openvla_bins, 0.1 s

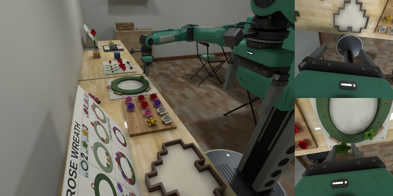R -8 -169 1081, -2 86 51, -28 -49 82, 48. L 235 -4 392, -1 86 51, -22 -50 84, 110. Camera 520, 1 -86 -51

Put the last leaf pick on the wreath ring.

127 137 134 128 128 128 101 128 128 128 128 128 128 255
